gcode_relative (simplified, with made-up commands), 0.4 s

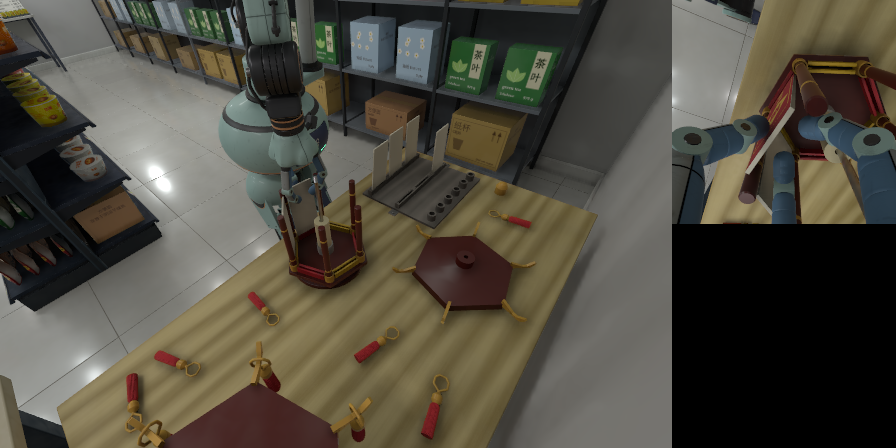R 254 -229 162, -4 4 -100, 96 -27 -5, 27, tips 0 -22 147, 19 11 146, -19 11 147. Base. Camera 649 -595 562, -47 55 -69, 81 58 -8

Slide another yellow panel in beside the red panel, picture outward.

G91 G1 X0.5 Y4.3 Z33.9 A0.0 B0.0 C0.0 S27.6
